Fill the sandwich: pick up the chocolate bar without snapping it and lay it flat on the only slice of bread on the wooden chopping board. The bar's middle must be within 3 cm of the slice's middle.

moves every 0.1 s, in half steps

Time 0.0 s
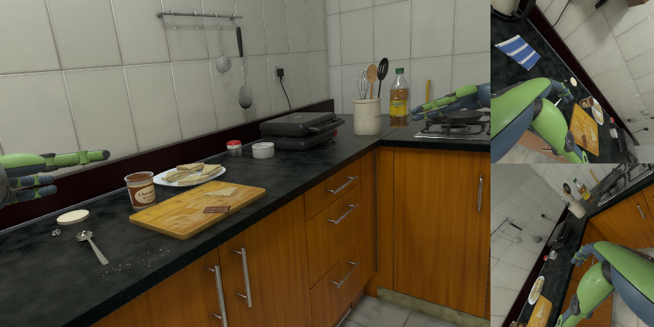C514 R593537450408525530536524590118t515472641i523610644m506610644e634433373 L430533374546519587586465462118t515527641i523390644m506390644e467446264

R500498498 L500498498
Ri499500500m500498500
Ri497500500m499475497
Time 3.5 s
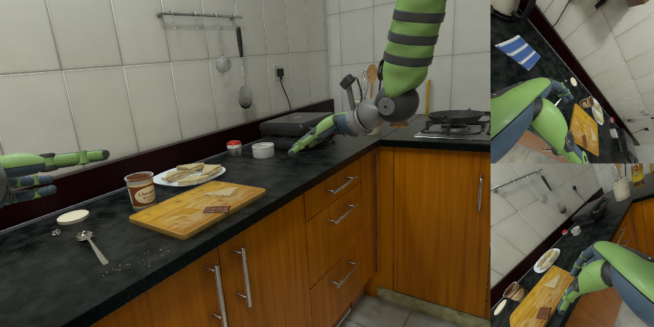C514 R522552454414549515521506598034t515505646i515575644m506534580e581440385 L430533374546519587586465463118t515527641i523390644m506390644e467446264

R415528503503496492500e313548430
R405530502505494492500e302568415
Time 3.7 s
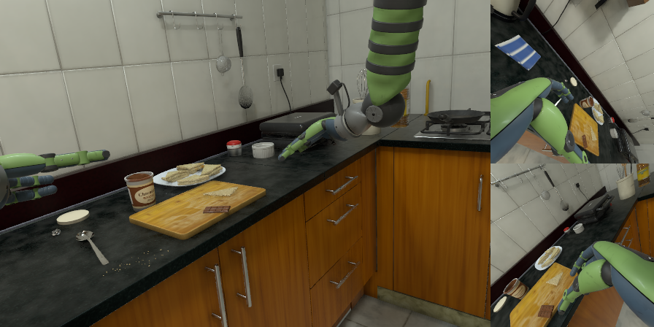C514 R515555454415550514519505598034t515505646i515575644m506534580e565443381 L430533374546519587586465463118t515527641i523390644m506390644e467446264

R401532504505494492500e305588403
R399536504505496492500e318608398
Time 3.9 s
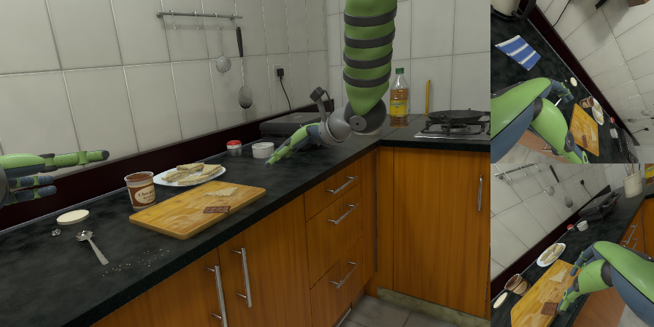C514 R506558455416552513517504598034t515505646i515575644m506534580e549450373 L430533374546519587586465463118t515527641i523390644m506390644e467446264

R399540504505496492500e334626394
R399546504505496492500e354640397
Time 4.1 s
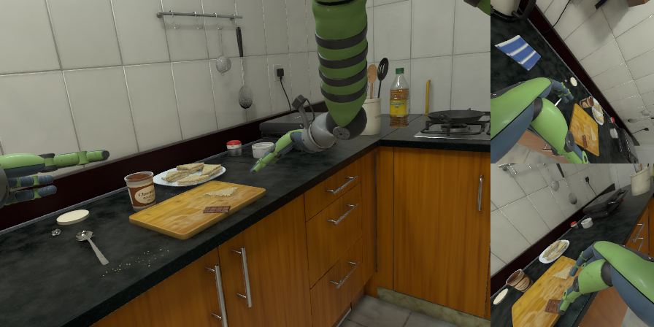C514 R497561455417554512516502599034t515505646i515575644m506534580e534460364 L430533374546519587586465463118t515527641i523390644m506390644e468446264

R401552504e374654403
R403556506502498494500e393666409
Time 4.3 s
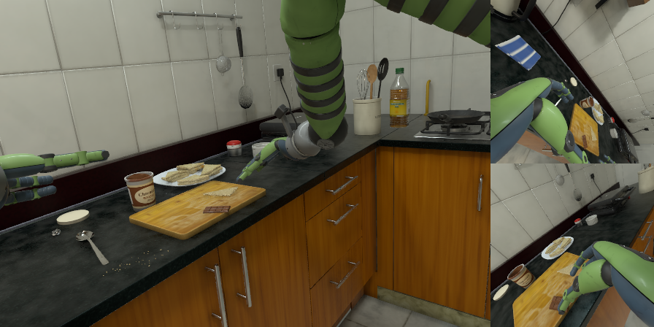C514 R489566456418556511515501599034t515505646i515575644m506534580e522472356 L430533373546519587586465463118t515527641i523390644m506390644e468446264

R409558504502498496500e411678414
R421560505e430686420
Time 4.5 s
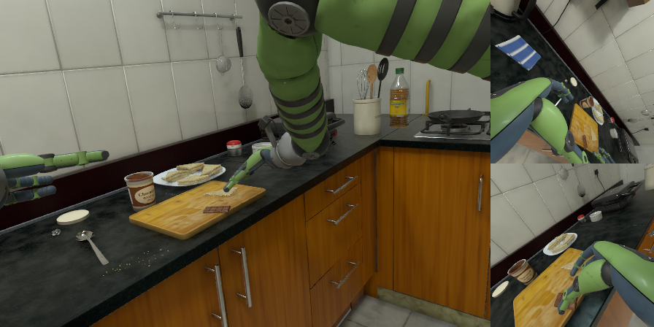C514 R480571456419557511514500599034t515505646i515575644m506534580e514487348 L430533373546519587586465463118t515527641i523390644m506390644e468446264

R438556503e450686426
R454546502e471662443
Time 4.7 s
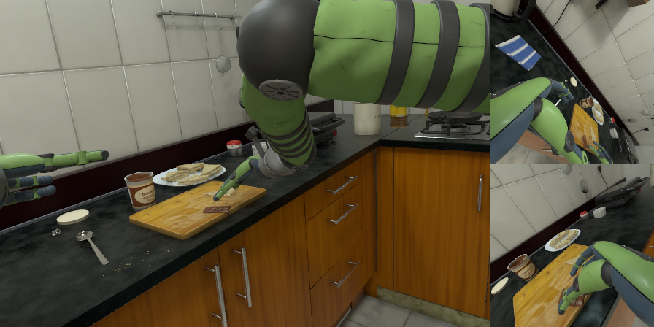C514 R474576457419558511513500599034t515505646i515575644m506534580e509503342 L430533373546519587586465463118t515527641i523390644m506390644e468446264

R470530501e485622459
R486516501e494574479
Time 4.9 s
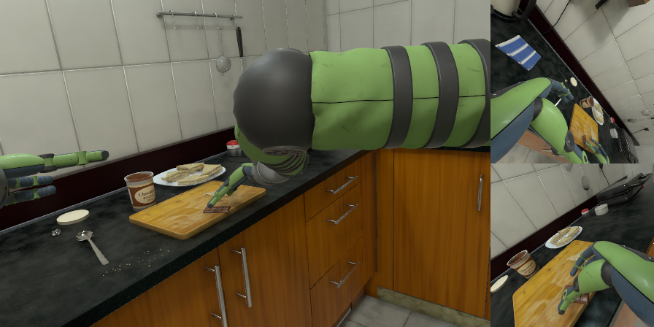C514 R471580457419558511513500599034t515505646i515575644m506534580e507514338 L430533373546519587586465463118t515527641i523390644m506390644e468446264

Re499534492
R502502500
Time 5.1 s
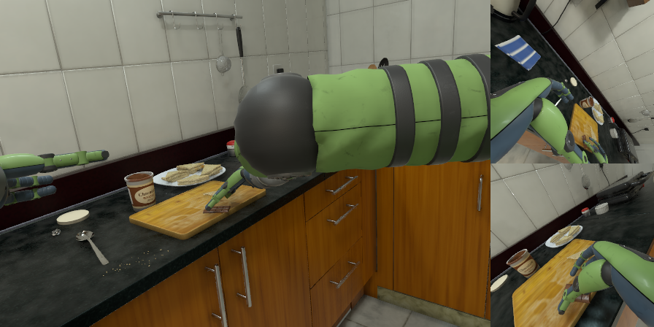C514 R470581457419558511513500599034t515505646i515575644m506534580e507519336 L430533373546519587586465463118t515527641i523390644m506390644e467446264

hold
hold
hold
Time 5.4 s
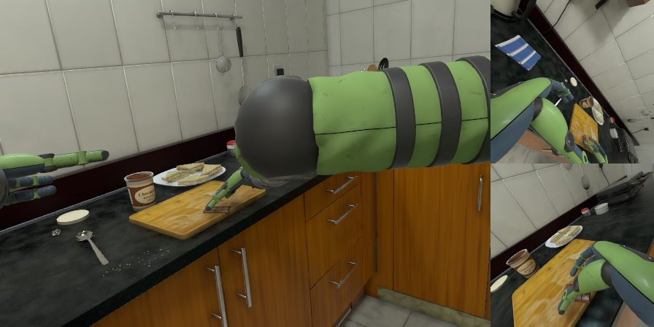C514 R470581457419557511514500599034t515505646i515575644m506534580e507519336 L430533373546519587586465463118t515527641i523390644m506390644e468446264

hold
R504498500
R506496501
hold
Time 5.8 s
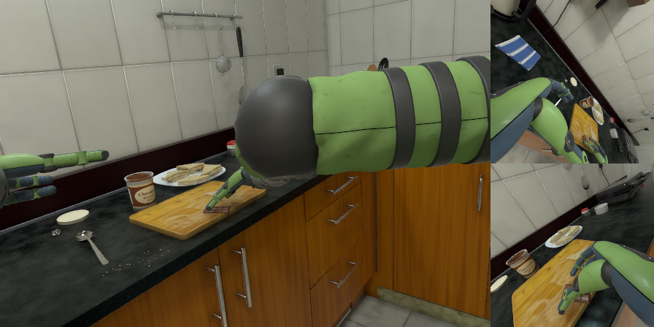C514 R470580457419557511514500599034t515505646i515575644m506534580e507519336 L430533373546519587586465462118t515527641i523390644m506390644e468446264

hold
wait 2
R504500500e500510500
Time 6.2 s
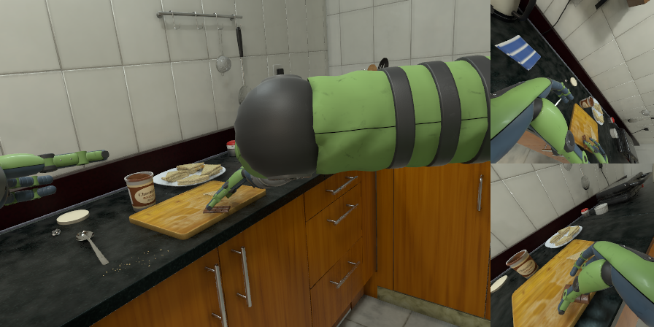C514 R470580457419557511514500599034t515505646i515575644m506534580e507519336 L430533373546519587586465462118t515527641i523390644m506390644e468446264

R504504500e500530496
R506508501e501550488
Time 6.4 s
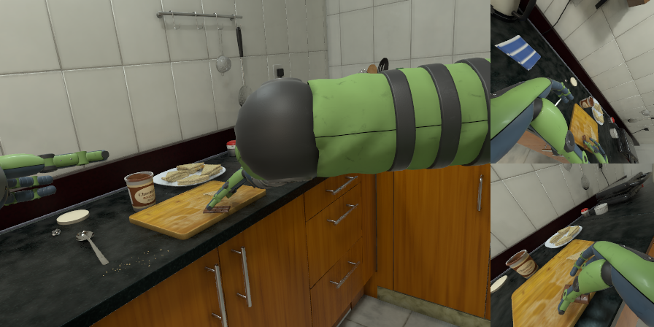C514 R471581457419557511514500599034t515505646i515575644m506534580e507520336 L430533373546519587586465463118t515527641i523390644m506390644e468446264

R506510501e503570484
R506508502e508590481
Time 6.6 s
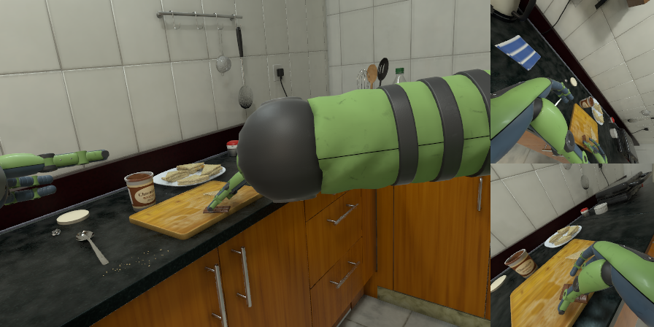C514 R471582457419557511514500599034t515505646i515575644m506534580e507525335 L430533373546519587586465462118t515527641i523390644m506390644e468446264

R502510500e514606481
R500508498e517602485
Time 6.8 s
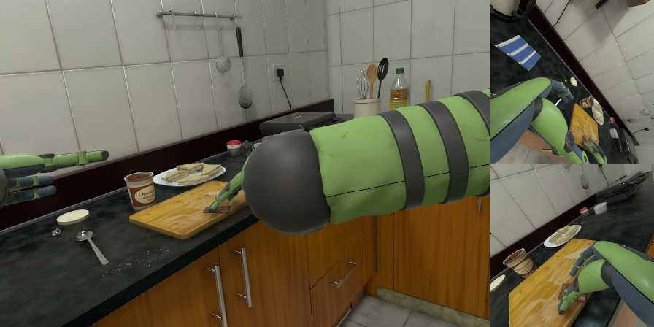C514 R471582458419558511514500599034t515505646i515575644m506534580e508534333 L430533373546519587586465463118t515527641i523390644m506390644e468446264

R500508498e517582487
R500506498500500500500e512552497
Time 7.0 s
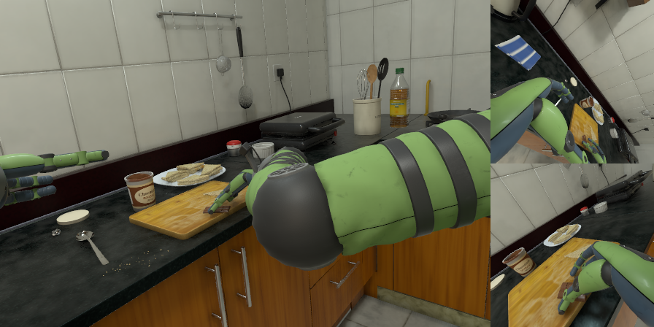C514 R471583457419558511514500599034t515505646i515575644m506534580e510542332 L430533373546519587586465463118t515527641i523390644m506390644e468446264

R502506500e506524501
R500506500
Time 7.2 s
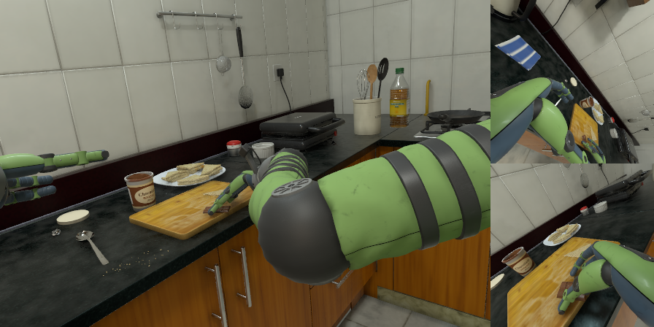C514 R471584457419558511514500599034t515505646i515575644m506534580e510545331 L430533373546519587586465463118t515527641i523390644m506390644e468446264

R502506500
R502506500
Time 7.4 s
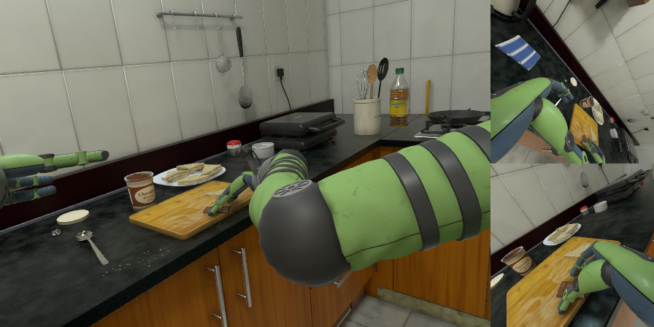C514 R471585458419558511514500599034t515505646i515575644m506534580e511545331 L430533373546519587586465463118t515527641i523390644m506390644e468446264

R502508498t499500500
R502498500t500503501i500497500m500500499
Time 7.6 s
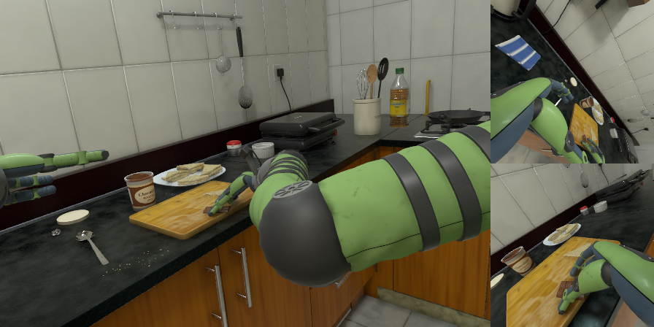C514 R471585458419557511514500599034t516505646i516575643m506534580e511545331 L430533373546519587586465462118t515527641i523390644m506390644e468446264

Rm501500496
hold
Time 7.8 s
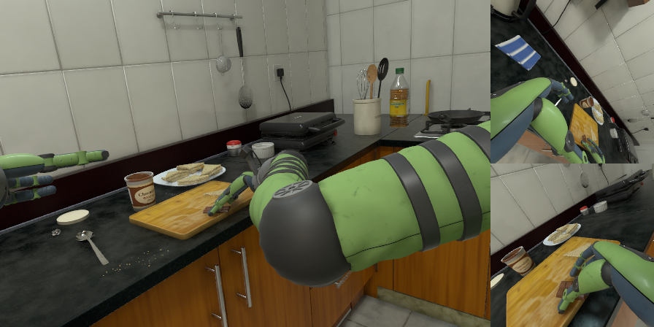C514 R471585458419558511514500599032t516506646i516573644m506534579e511545331 L430533373546519587586465462118t515527641i523390644m506390644e467446264

Rt499503500i500498500m500500496
Rm500500496
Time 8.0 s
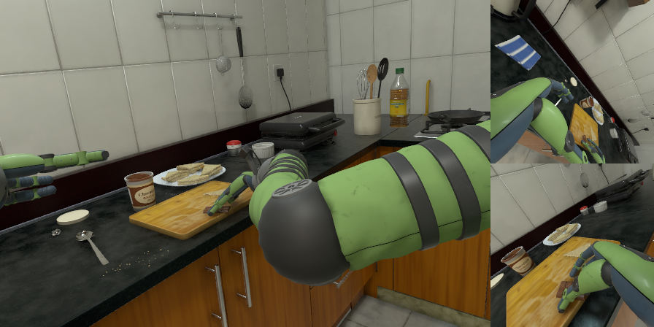C514 R471585458419558511514500599031t516507647i516572644m507534577e510545331 L430533373546519587586465462118t515527641i523390644m506390644e468446264

Rt499503500
Rt499502500i500501500
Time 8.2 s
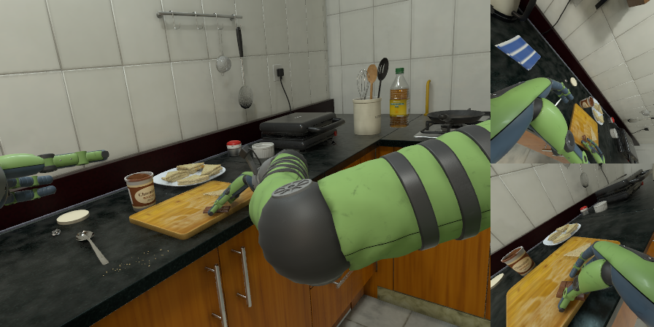C514 R471585458419558511514500599029t516509646i516572644m506535575e510545331 L430533373546519587586465462118t515527641i523390644m506390644e468446264

R502498498t499500500
R502496498t499501500i500499500m500499500
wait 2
Rt499502500i500499500
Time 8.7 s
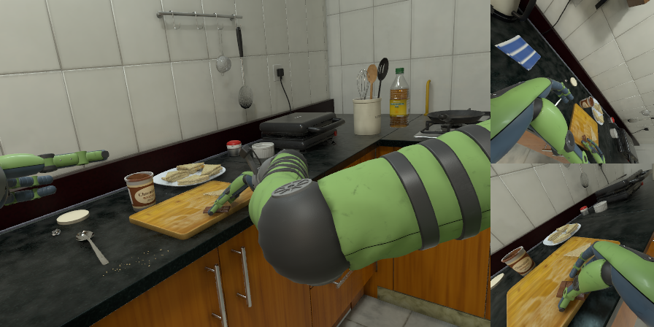C514 R471584457419558511514500599028t516509646i516570644m506534575e510545331 L430533373546519587586465462118t515527641i523390644m506390644e468446264

R502498500
Rt499503500i499497500m500499506
Rt499504500i499496500
